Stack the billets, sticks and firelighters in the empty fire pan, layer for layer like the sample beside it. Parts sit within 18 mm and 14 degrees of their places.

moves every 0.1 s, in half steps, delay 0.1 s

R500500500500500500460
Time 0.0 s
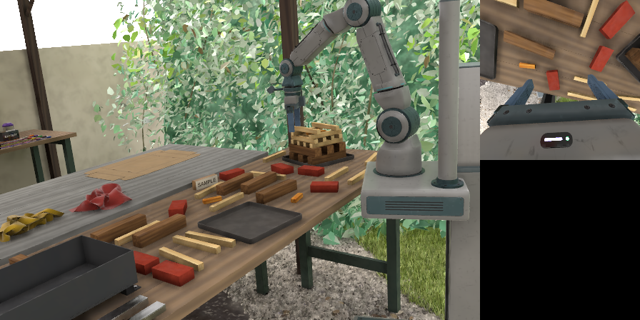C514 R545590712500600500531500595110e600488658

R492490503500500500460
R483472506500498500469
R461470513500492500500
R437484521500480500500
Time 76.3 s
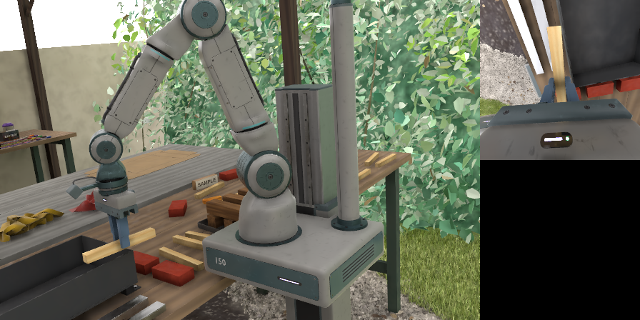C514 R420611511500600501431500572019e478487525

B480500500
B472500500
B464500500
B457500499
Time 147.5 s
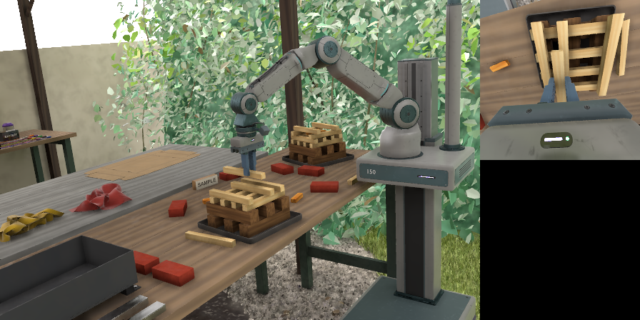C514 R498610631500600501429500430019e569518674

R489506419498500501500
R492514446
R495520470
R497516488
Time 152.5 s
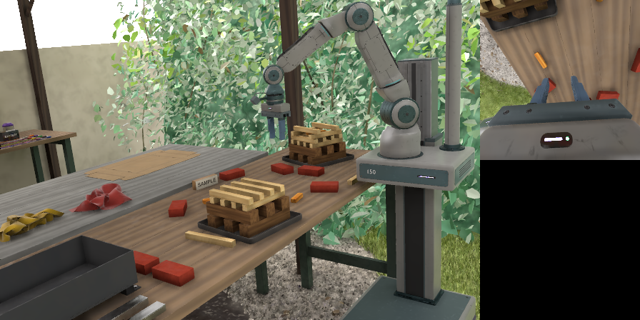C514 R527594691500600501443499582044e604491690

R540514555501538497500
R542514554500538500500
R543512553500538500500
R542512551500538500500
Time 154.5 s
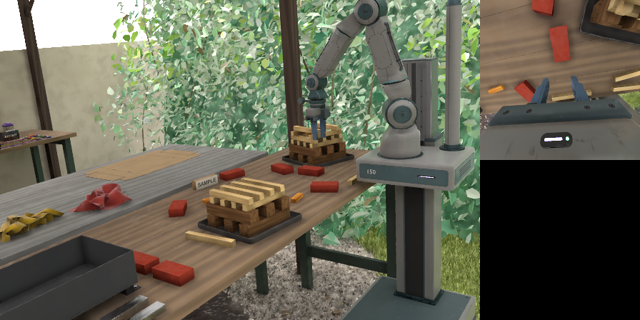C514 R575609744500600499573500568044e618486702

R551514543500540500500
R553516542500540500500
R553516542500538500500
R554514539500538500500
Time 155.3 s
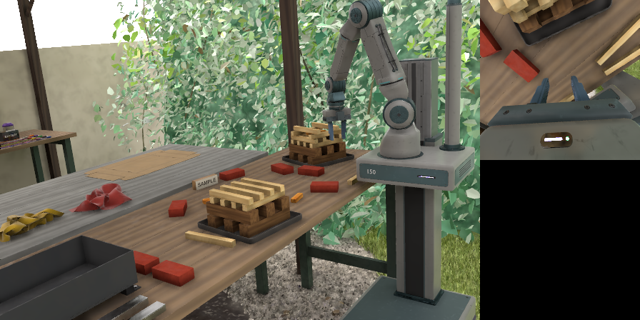C514 R597615762500600499598500518044e616488709

R559514536500540500500
R555512534500536500500
R535508521500522500500
hold
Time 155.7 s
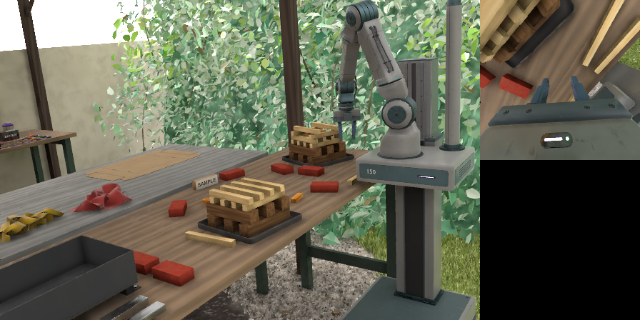C514 R609618769500600499600500490044e614490715

hold
hold
hold
hold
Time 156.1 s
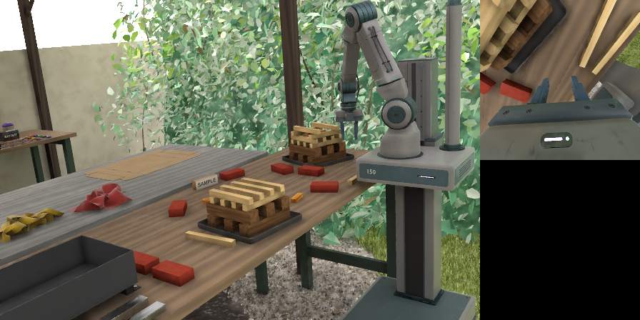C514 R611618770500600499599500487044e613490716

R525504513500516500500
R549510525500532500500
R563512531500540500500
R564510530500538500500
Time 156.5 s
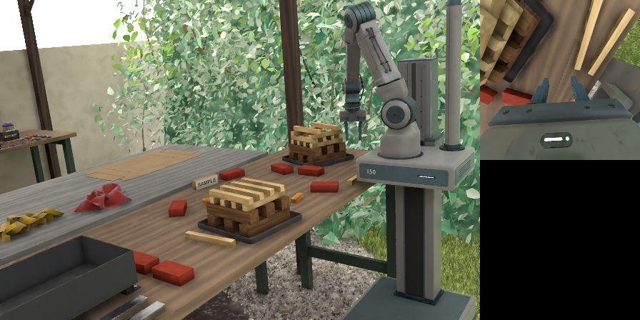C514 R617620773500600499596500472044e613491719

R568510525500532500500
R569510523500526500500
R557506516502516499500
R543504508
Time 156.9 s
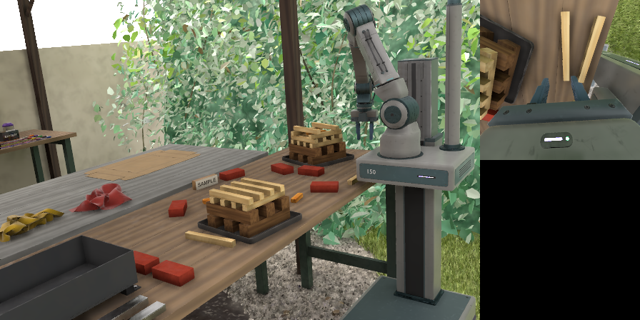C514 R631622779499600499588500452044e614493727

R523502502
R508500502499500498500
hold
R500500500500500500500
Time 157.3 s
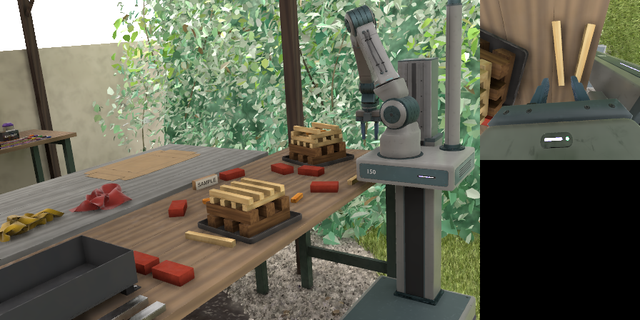C514 R636622779500600499587499451044e615494729

hold
hold
R503522508
R508546516
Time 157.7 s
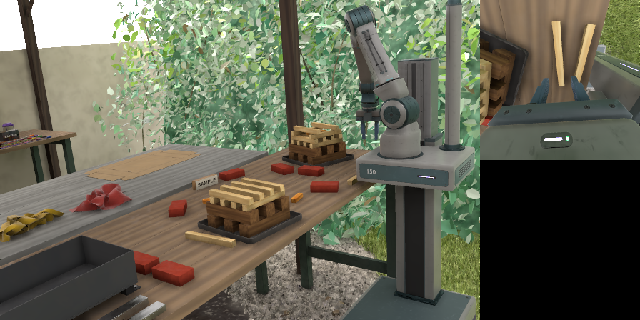C514 R636622779500600499587500451044e615494729

R515568524500502500500
R514580522
R509580513
R503570505e520536561
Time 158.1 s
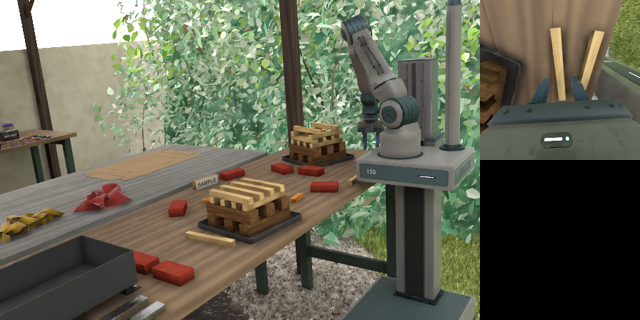C514 R638637783500600499587500450044e614502743

R500550500
R500534500
R498516501
hold
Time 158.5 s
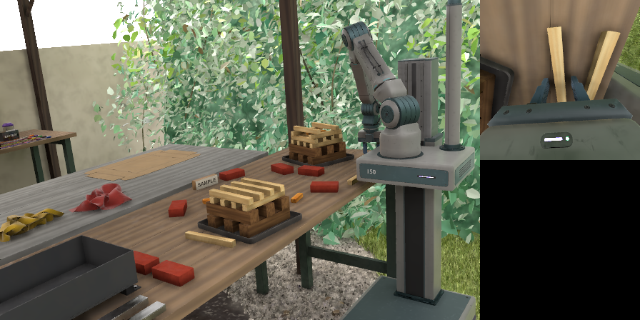C514 R638647784500600499587500450044e617508753

hold
R501500497500500500469
R500500500
hold
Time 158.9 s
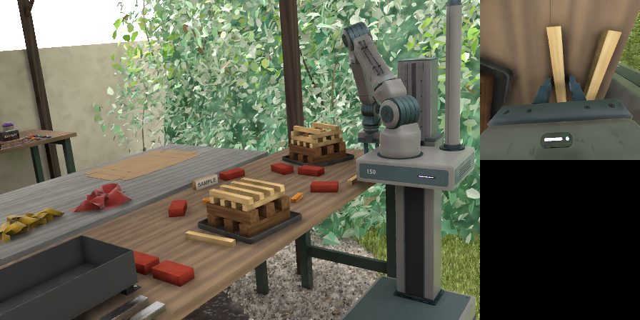C514 R638647784500600499587500450021e618508754

hold
hold
R500500500500500500493
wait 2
R499476498
R494450499
R481428496500494500500
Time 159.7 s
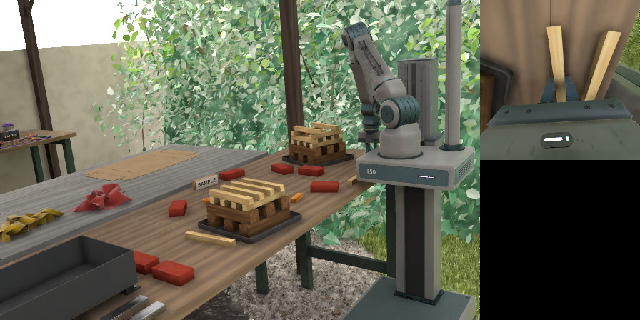C514 R638646784500600499587500450019e617508752

R464418492500486500500
R442420483500476500500
R423432473499466498500
R414446465499460498500
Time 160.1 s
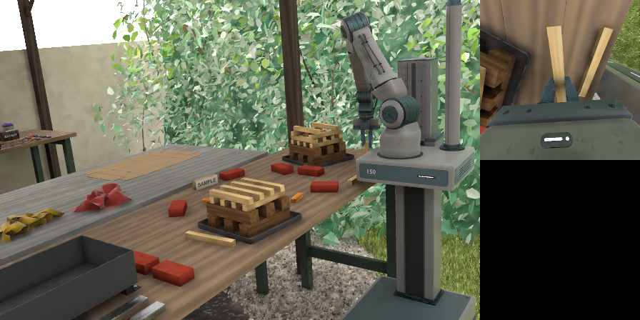C514 R631630782499600500591500459019e613498736

R412458459500460500500
R412466452500462500500
R412470447498460501500
R411476443498460501500
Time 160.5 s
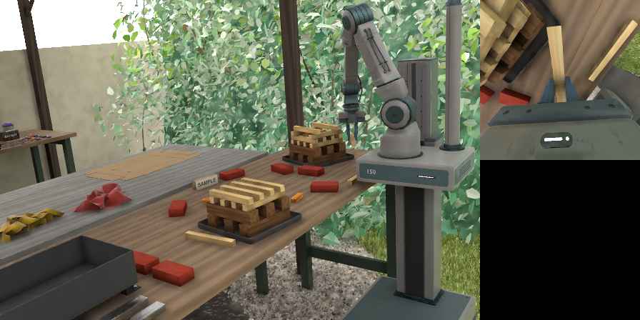C514 R613620774501600500599499486019e612492720

R412478440500460500500
R414480436500460500500
R416482435500460500500
R419484433498462501500
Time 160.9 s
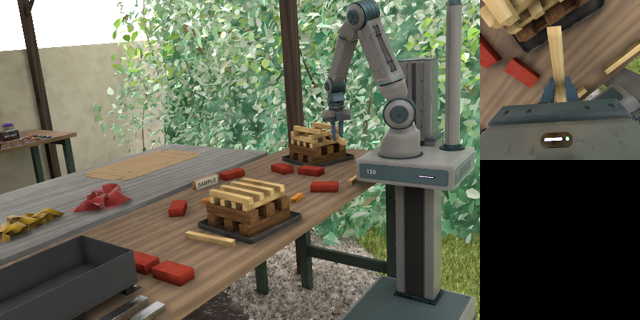C514 R594615761501600500599499516019e614488709

R420486430498462501500
R420486427498460501500
R422488426500460500500
R424488425500460500500
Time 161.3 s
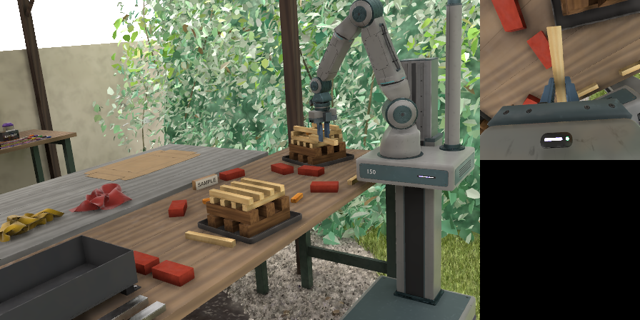C514 R577612746501600499590499543019e615487702

R424488422500462500500
R428490420498460501500
R430490419498460501500
R431490418498460501500
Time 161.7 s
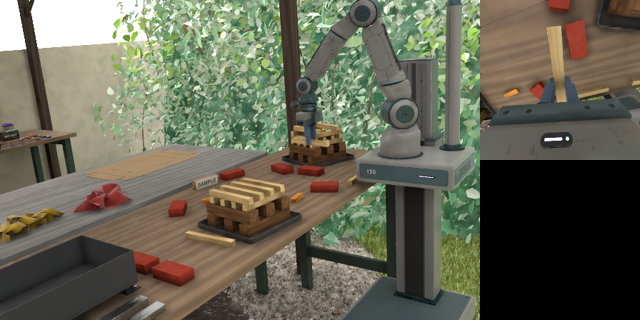C514 R561610730501600500574499567019e613488697

R433490417500460500500
R434492414500460500500
R435494413500462500500
R438492414499462503500
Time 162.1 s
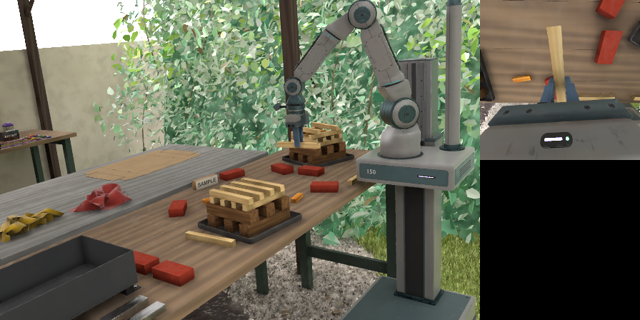C514 R547608713502600500551499586019e608489692

R440492413498460501500
R441492412498460501500
R442494409500460500500
R444494408500460500500
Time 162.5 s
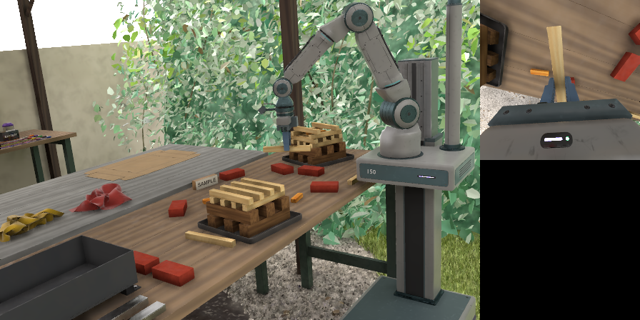C514 R534606694501600500524500597019e602492687

R447494406500460500500
R450496406500462500500
R451496405498462501500
R455496403498460501500
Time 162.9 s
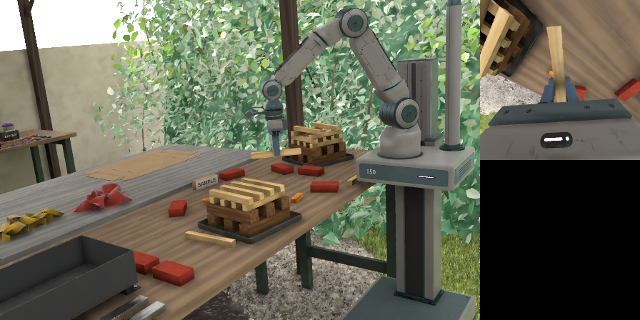C514 R523605674501600501496499600019e594496680

R457496402500460500500e465528475
R458496401501460502500
R463498400498462501500
R468498397498460501500
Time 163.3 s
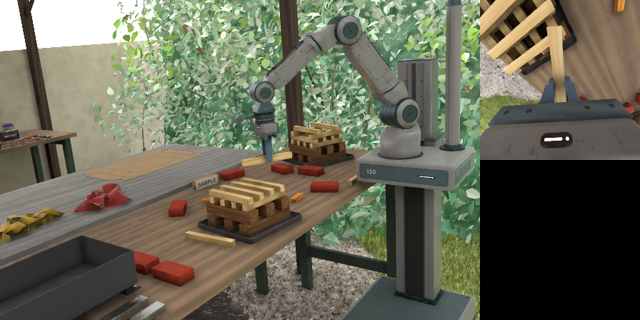C514 R514605654501600501467499594019e587502674

R469500396500460500500
R474502396500462500500
R481504396500464500500
R490506407499472503500
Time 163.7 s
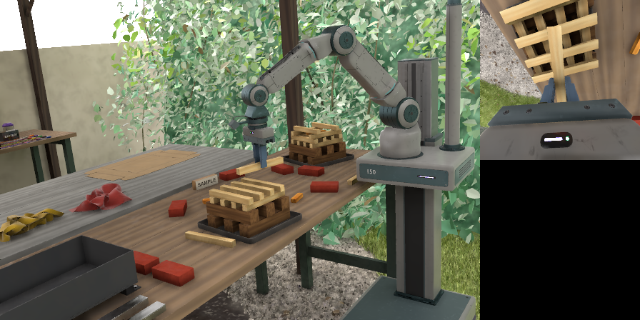C514 R507605632501600501442500581019e580511665

R496508419498482501500
R499516446498492501500
R501522468500496500500
R501516487
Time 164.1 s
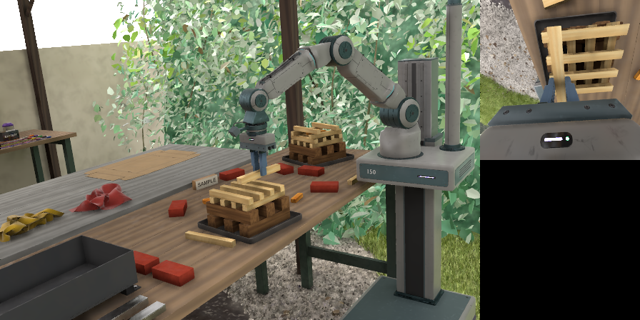C514 R506607615500600501430500571019e577518658

hold
hold
hold
hold
R504518500
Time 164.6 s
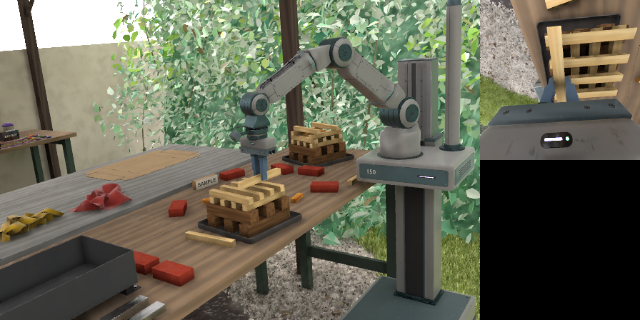C514 R506609613500600501430500571019e576519656

R507536500500502500500
R504540500
R500530500500500500510
R500516500
